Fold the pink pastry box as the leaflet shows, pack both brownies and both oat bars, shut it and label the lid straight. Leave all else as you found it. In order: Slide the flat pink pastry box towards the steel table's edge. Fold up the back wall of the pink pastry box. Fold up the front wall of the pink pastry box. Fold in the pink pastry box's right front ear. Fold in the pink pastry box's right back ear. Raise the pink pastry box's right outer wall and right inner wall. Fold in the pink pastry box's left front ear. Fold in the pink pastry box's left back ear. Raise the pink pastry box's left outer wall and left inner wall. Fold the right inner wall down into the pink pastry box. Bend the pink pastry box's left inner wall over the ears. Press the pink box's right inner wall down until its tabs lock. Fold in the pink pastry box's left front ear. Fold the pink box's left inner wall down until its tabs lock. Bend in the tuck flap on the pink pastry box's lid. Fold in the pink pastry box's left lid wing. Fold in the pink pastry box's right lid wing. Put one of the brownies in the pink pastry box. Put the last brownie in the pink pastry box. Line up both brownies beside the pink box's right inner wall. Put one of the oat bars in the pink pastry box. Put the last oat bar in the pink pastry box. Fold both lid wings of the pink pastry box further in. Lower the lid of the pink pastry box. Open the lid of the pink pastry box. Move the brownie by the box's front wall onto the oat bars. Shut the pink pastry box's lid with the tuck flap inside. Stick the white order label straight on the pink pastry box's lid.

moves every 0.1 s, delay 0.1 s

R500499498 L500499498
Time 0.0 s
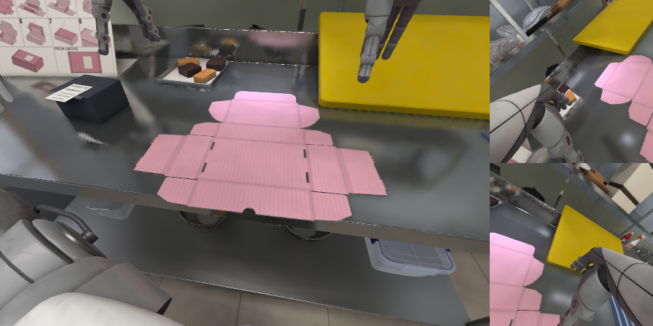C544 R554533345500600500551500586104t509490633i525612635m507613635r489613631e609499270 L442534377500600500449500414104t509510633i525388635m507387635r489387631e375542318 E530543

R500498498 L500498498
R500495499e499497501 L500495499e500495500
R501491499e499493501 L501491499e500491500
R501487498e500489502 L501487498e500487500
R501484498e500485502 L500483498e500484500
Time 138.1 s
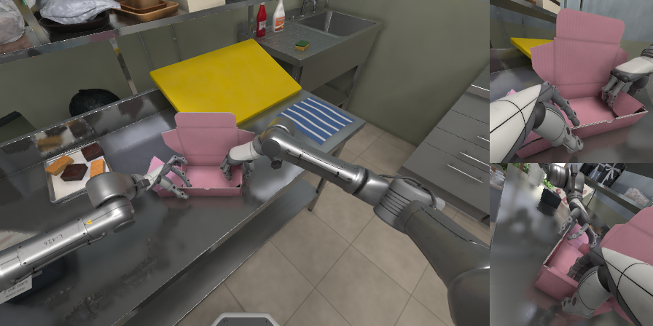C549 R496650364491600502401491508035t515527634i525578635m507578635r489545564e593608309 L454648351564577501500502400056t514473637i524447633m511355610r487354605e365607257 E500549

Rm500499500r500499505 Lt502490499
Rt500501500m499499500 Lt502488498
Lt502488498r503504503
Rr500500505 L502502498t502487498
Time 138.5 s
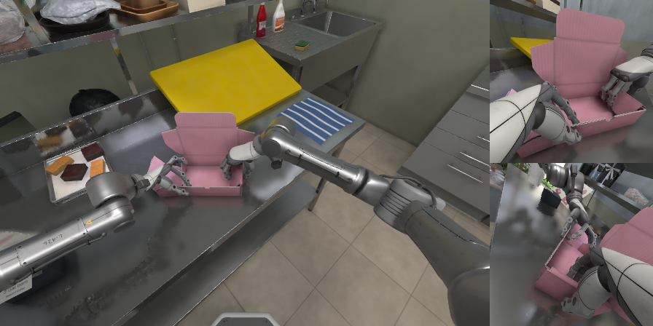C549 R496650364491600502401491508035t515527634i525578635m507578636r489544565e593608309 L454648351564577501499502400050t515467637i524447633m511355610r487354605e365607257 E500549

Rt500500499 Lt502488497m495505504
Lt501492498
Rt500502499 Lt501496499i499500500
R502503498499497498500t501512498i500495499m500493498r500500503
R503501498499494496500t502523494i499489498m500488496r500501501
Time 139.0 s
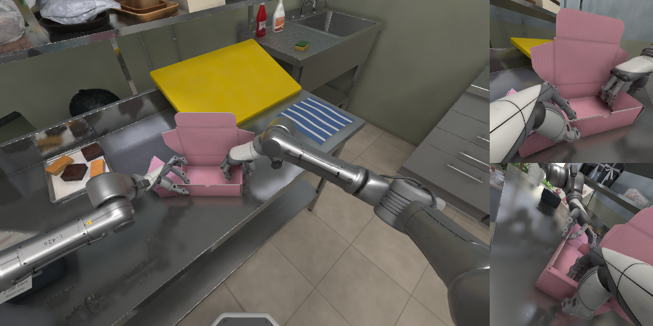C549 R496650364491600502401491508036t515526633i525578635m507578636r490544565e593608309 L454648351564577501499502400047t516463637i524446633m511354610r487354605e365607257 E500549

R504500498498492494500t502522494i499490498m500488496r500501499 Lt501497499
R504499497499492494500t502522493i499492498m500491497 Lt500499499
R503497497499492495500t501522493i500493499m500493499r500500498 Lt500501500
R504496497499492496500t501522492i500492498m500494498 Lt500499499
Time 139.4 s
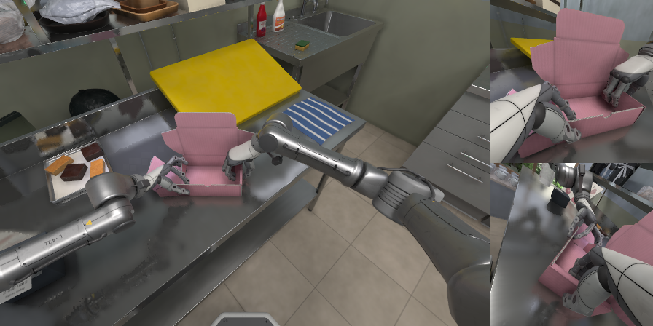C549 R498650363500600501400500497016t516536632i525569633m507568633r489546564e592603313 L454648351564577501500502400048t516465636i523446633m511355611r487355606e365607256 E500549

R503496498499495500500t501522492i499491498m500493498 Lt501497499
R503498499499498504500t501522491i499491497m499493498r500500499 Lm495504503r503503502
R503500500499500507500t500523491i499491498
R503500500499501508500t501525490i499491498m500495499
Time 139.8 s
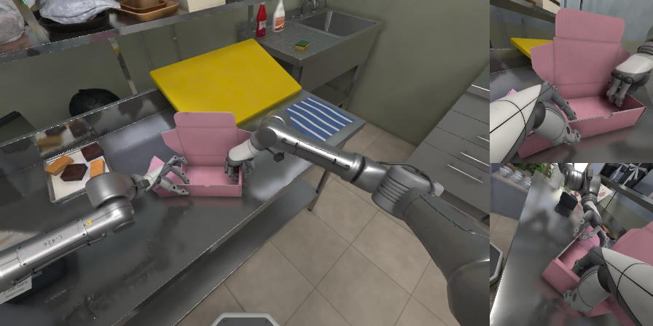C549 R499650363501600501401501490006t517541632i525564633m507562632r489547562e592602313 L454648351564577501500502400049t516466636i523446633m511355611r487355606e365607256 E500549

R502500500499501509500t501526488i499491497m500494498r500499499
R502499499498500509500t501528487i499489496m500493498
R502500499498500508500t501530486i498488496m499492497
R502500500499501508500t501530486r500499499
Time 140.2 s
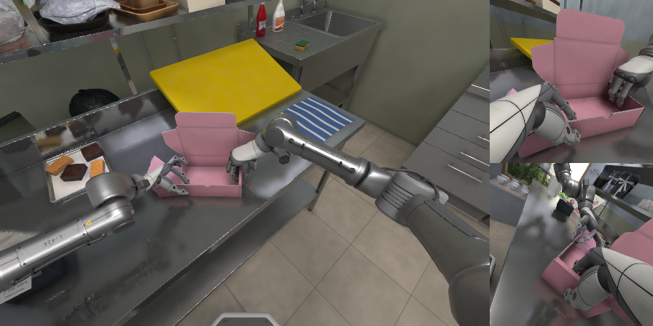C549 R499650363490599500401490490004t517541632i525563633m506561633r489547561e594605311 L454648351564577501500502400049t516465636i523446633m511355611r487355606e365607256 E500549

R503501500499501508500t501531485
R503501500498501508500t500531485i498488495
R503502500498501508500t500531485
R503502500498501509500t500531485r500499499
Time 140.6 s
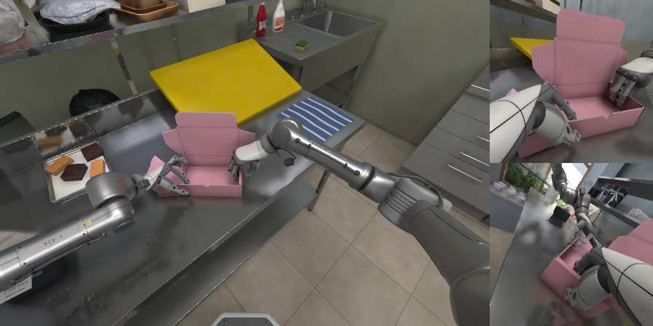C549 R500650363479598499403479490004t517541633i524562634m506560633r489548562e596608308 L454648351564577501499502400048t516465636i523446633m511355611r487355606e365607257 E500549

Rt500531485m500493497
Rt499531485
R501503499498501498500t499531485
R500503499499501493500t499531485
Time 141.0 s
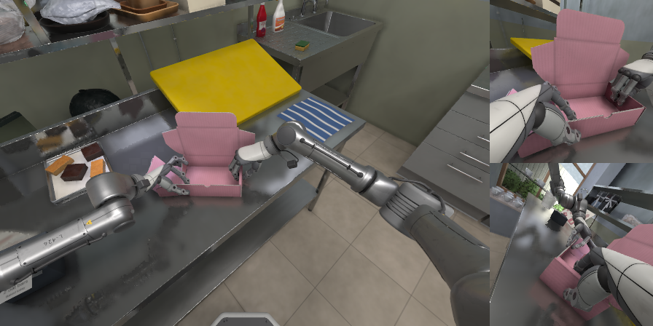C549 R500650363474597499404474489004t517541633i524562634m506560634r489549562e596609307 L454648351564577501499502400048t516465636i523446633m511355611r487355606e365607257 E500549

R499503499499501489500t498531485
R499502499499501489500t498531485
R499502500499501493500t498530485i499487494
Rt497530485
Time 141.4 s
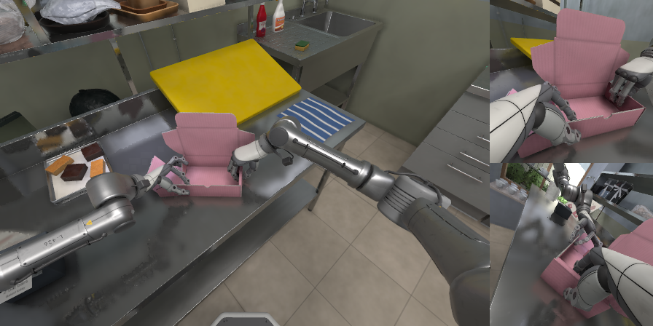C549 R500650363489599500401489490003t517542633i524563634m506561634r489547560e594605311 L454648351564577501500502400049t516465636i523446633m511355611r487355606e365607257 E500549

Rt497529485
Rt497529486i498487495
Rt496527487i498488495m500493497
R500504499499500499500t494521491i499492497m501497499 Lm497503502
R500506499t493517493i499493498m501499500
R500509499499500498500t493515494i499495498m500500501 Lm496503502
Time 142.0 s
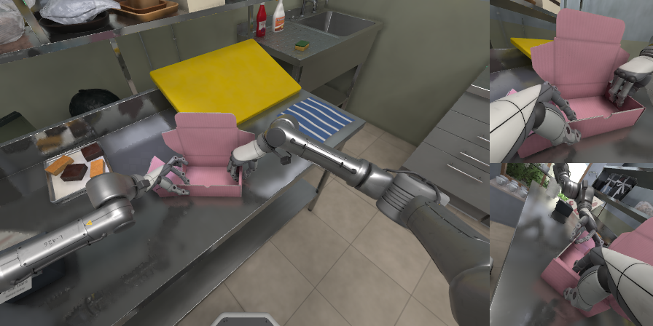C549 R499650364489599500401489490004t517542633i525563634m506561634r489547559e594605311 L454648351564577501500502400048t516465636i523446633m512355611r487355606e365607257 E500549

R500511499t494513495m500501500
Rt501512497i499496499m499497498
Rt501511497i499497499
Rt501510497
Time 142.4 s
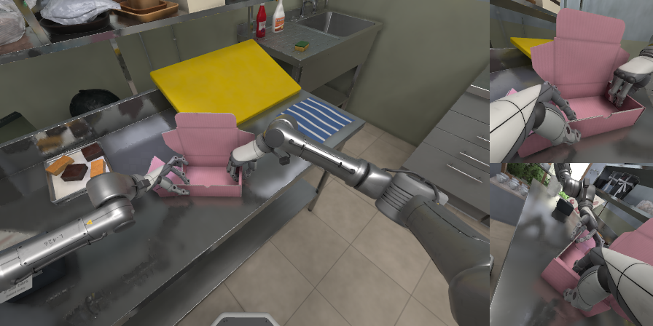C549 R499651364491600501401491490005t517541633i525563634m506562634r489547559e593605311 L454648351564577501500502400048t516465636i523446633m512355611r487355606e365607258 E500549

Rt500509497m500498499
R501511499t500509497i500498499
R500513499498500498500t500509497
R500516499t500509497
R500518498498500497500t500508497i500498500
R501520498498500497500t500509498
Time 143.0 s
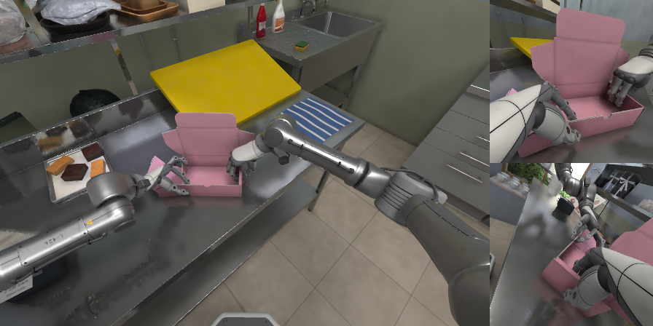C549 R499651365492600502401492490005t517541633i525563634m506561634r489547558e593605312 L454648352564577501500501400048t516465636i523446633m512355611r487355606e365607258 E500549

R501521498t500508498
R501520498t500508498m500499500
Rt500509498
Rt500509498
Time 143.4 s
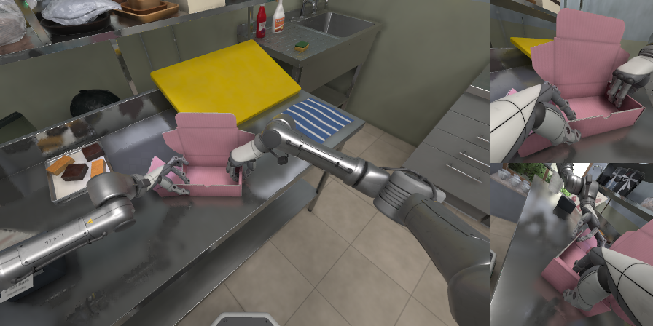C549 R499651365494600503401494489005t517541633i525563634m506561634r489547558e592605313 L454648352564577501500501400048t516465636i523446633m512355611r487355606e365607259 E500549

R501520498t500509497
R501521498496501498500t500509497
R501523498t500509497
R501525498497500497500t500509497
R501526498t501509498
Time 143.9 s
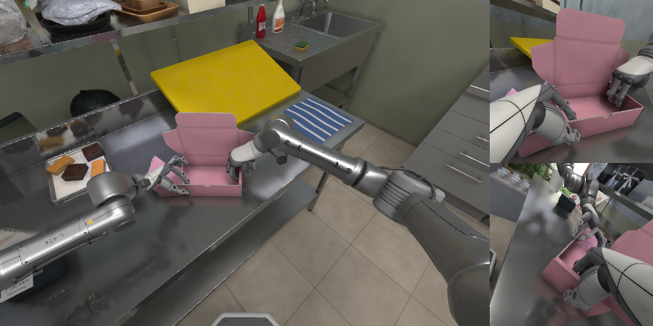C549 R499651365495600503401495490006t517540633i525563634m506561634r489546557e592605313 L454648352564577501500501400048t516465636i523446633m512354610r487355606e365607259 E500549

Rt500509498
R500501502500500500500t501509498 L500501502500500500500
Rt501510497
Rt500509497
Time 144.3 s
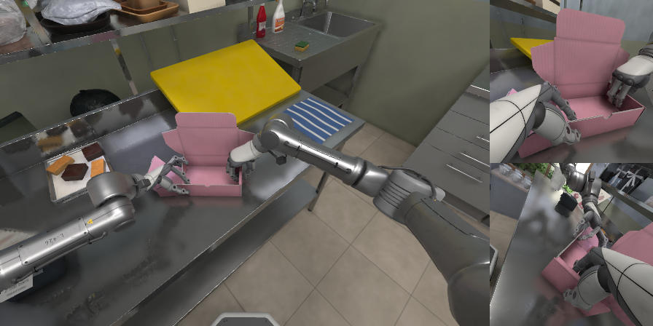C549 R499651365497600505401497489006t517541634i525564634m506562634r489547559e592604312 L454648352564577502500502400048t516465636i523446633m512355611r487356606e365607257 E500549

Rt501510497i499497499m500498499
Rt501510497
Rt501510497
R501504498498500500500t500507498i500498500m500499500
R500507498t500506499i500499500
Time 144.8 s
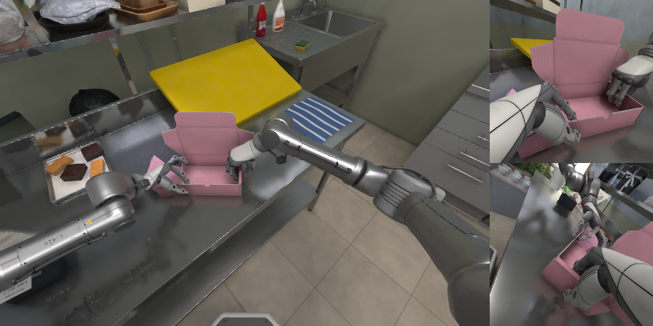C549 R499651365496600504401497489006t517541634i525563634m506562634r489547559e592604312 L454648351564577501500502400048t516465636i523446633m512355611r487355606e365607257 E500549

R500511498498500500500t500504499m500501500r500499502 Lm498501501
R500514498497500500500t500504499i500501500r500499503 Lr502502501
R500517499496500500500t500504499r500498504 Lm498502501
R501521499t500504499r500498506
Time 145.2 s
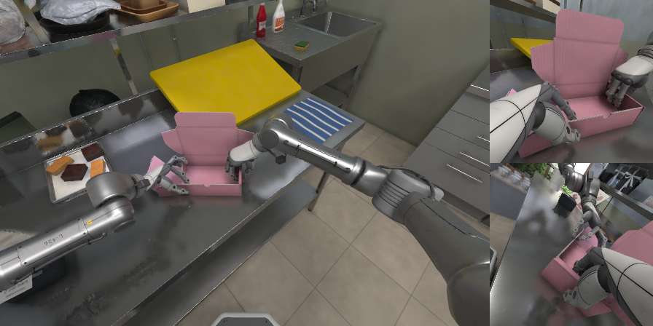C549 R499651365496600504401496489008t517539634i525564635m506562634r489547559e591604313 L454648352564577501500502400048t516464636i523446633m512354611r487355606e365607257 E500549

R501522499496501499500
R502522499t500505499m500501501r500499508
R502522499495500499500
Rr500499509
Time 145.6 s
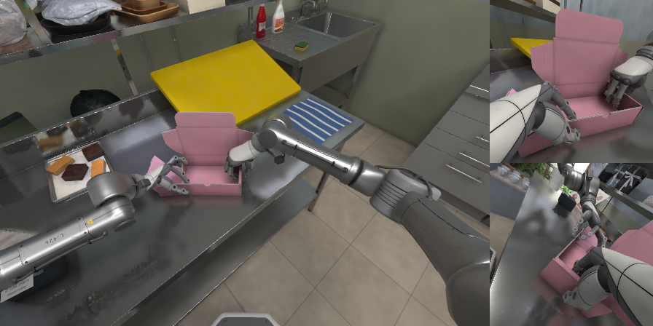C549 R498652366496600504401496490011t516536635i525564635m506563635r489545557e590604314 L454648352564577501500502400047t516464636i523446633m512355611r487355606e365607259 E500549

Rt501506499 Lt500498499
hold
Lm499501501
Rt501506498 Lr501501501
Rr501499510
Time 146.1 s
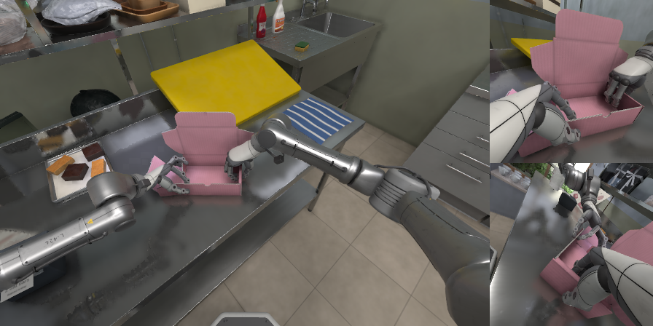C549 R498652366497600504401497489012t516535635i525564635m506563635r489545557e590604314 L454648352564577501500502400047t516463635i523446633m512355611r487355606e365607259 E500549

hold
hold
Rr500499510
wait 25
R506527498t501507499
R507532498495501498500m500499499r500499509
R501501501500500500500t501508498r500500509 L501501501500500500500
Rt501508498r500500509
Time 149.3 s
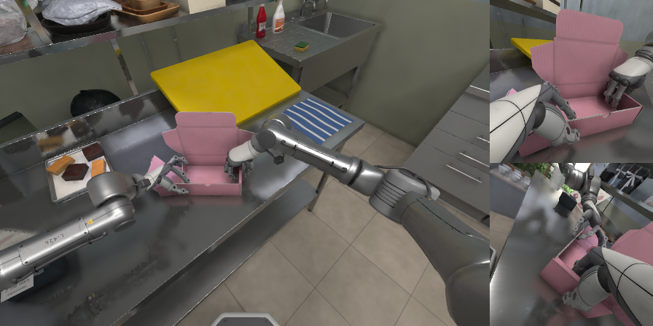C549 R498652367497600505401498489012t516535635i525564635m506563635r489545557e590604315 L454648353564577501500502400047t516463635i523445633m512355611r487355606e366608259 E500549

R500503502t501507498 L501500502t500498499
hold
R501504498r500499503
hold
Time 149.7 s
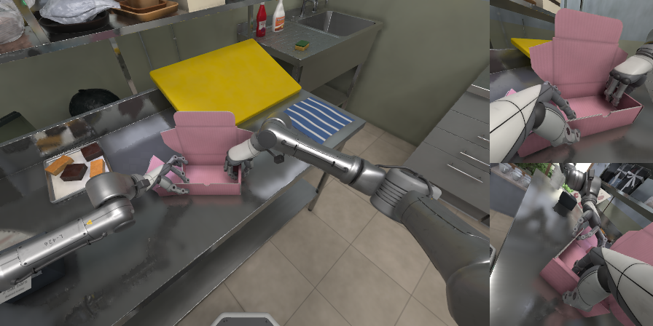C549 R498651366497600506401497489011t516536635i525564635m506563634r489545563e591604313 L454648352564577502500502400046t516463635i523445633m513355611r486355606e365607257 E500549

hold
hold
hold
Lm499501501
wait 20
R502505498498500500500r500500502
R502505497496501499500t500505499i500501500m500502501
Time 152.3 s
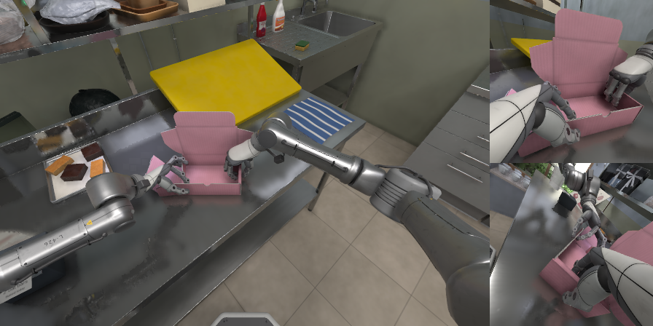C549 R498651366496600505401497489011t516536635i525564635m506563634r489545562e591604313 L454648351564577502500502400047t516463635i523445633m513355611r487355606e365607257 E500549

R502505497495501499500t500499499i500504500m500506501r500501504
R503505497495501499500t499495500i501507501m500508501r500498508
R503504497t499494500m500507501r500498506
R503503497t499495500m500504500r500498507
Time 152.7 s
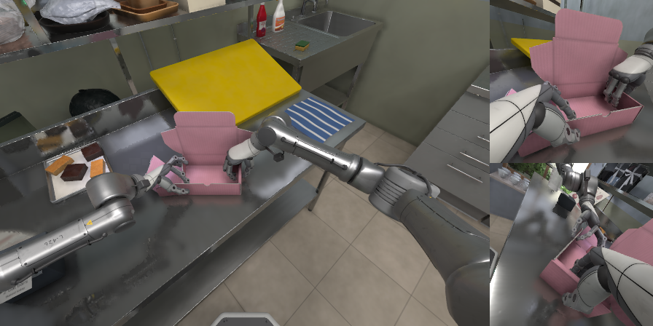C549 R498651366497600501401497490020t516533634i526570635m506569635r489545563e590603314 L454648351564577502500502400047t516463635i523445633m513355611r487355606e365608257 E500549

R502502498t500498500i500501500r500499506
R502500498r500499507
R502499498r500499507
R501498498r500500508
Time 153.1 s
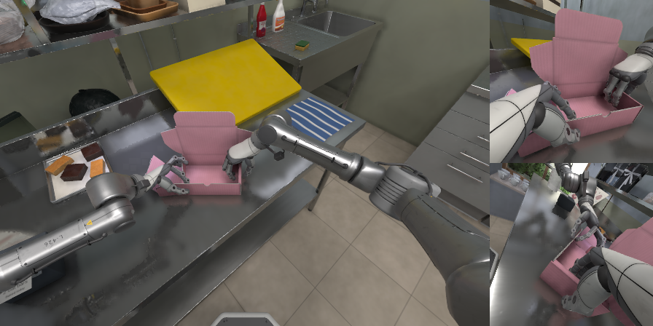C549 R498650365497600500401497490026t515530635i526571636m507572635r489543568e590603314 L454648351564577502500502400047t516463635i523445633m513355611r487355606e365607256 E500549

R501499498r500500509
Rr500501508
hold
hold
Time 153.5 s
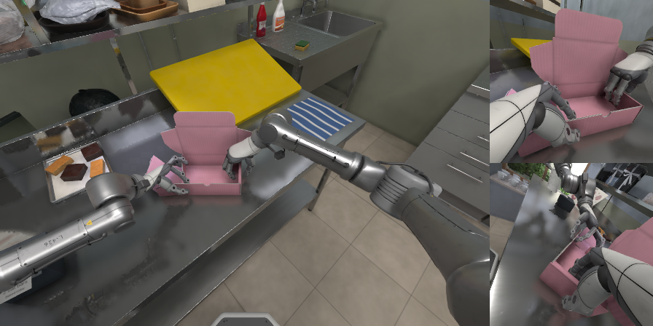C549 R498649365497600500401497490026t515530635i526572636m507572635r489542574e591602314 L454648351564577502500502400047t516463635i523445633m513355611r487355606e365607256 E500549

Rt500503500i500498500m500499500r500501501
Rt501506500i500494500m500495500r500501498
R500503498499500498500
R501502498t501505500i500494500m500495500r500500499
R502501498500500498500t501505500i500494500m500495500
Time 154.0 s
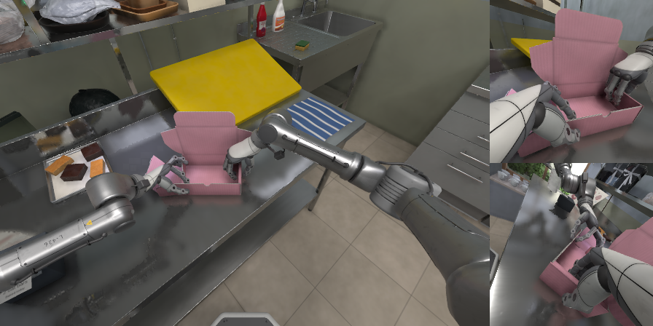C549 R498649365498600500401498490017t516534635i526567636m506568635r489544571e590602314 L454648351564577502500502400047t516463635i523445633m513355611r487356606e365607256 E500549

Rt501505500i500494500m500495500
Rt500500499i500494500m500495500
R501501499500500499500t500499499i500499499m500495500
R501501499500500498500i499499499m500495500
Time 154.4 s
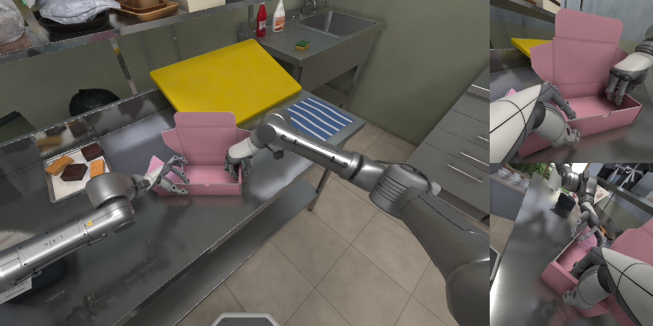C549 R498649365499600500400499490008t516536635i526561637m506561635r489543571e590602314 L454648351564577502500502400047t516463635i523445633m513355611r487356606e365608256 E500549

Rm500495500
Rt500503499i499497499m500499499
R502501499500500499500t501506499i499495499m500498498r500501498
R502501499500500498500r500500497
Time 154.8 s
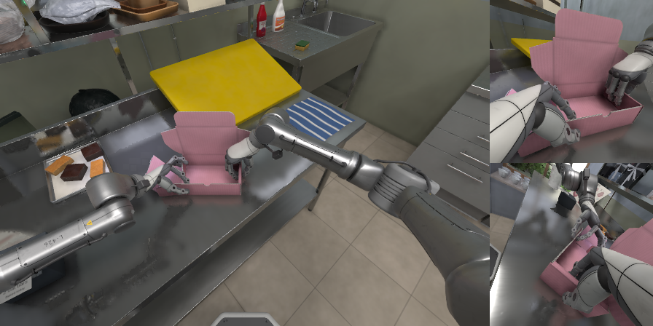C549 R498649365501600500400501490007t516536634i526561636m507558636r489543570e590602315 L454648351564577502500502400047t516463635i523445633m513355611r487355606e366607256 E500549

R502500499500500499500t500505499r500500497
R503500499500500504500t500504499r500500497
R504500499499500509500t500505499r500501497
R505500499499500512500t500505499
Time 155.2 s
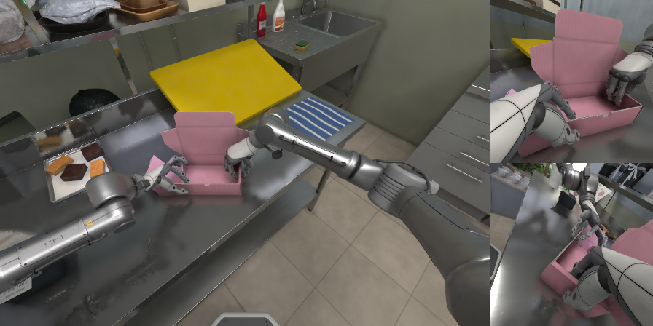C549 R498649365500600500400500490006t516537634i525560636m507559635r489544567e590602314 L454648351564577502500502400047t516463635i523445633m513355611r487356606e366608256 E500549

R504501499499500513500
R504501499499500513500
R503501499499500513500
R502501499499500508500
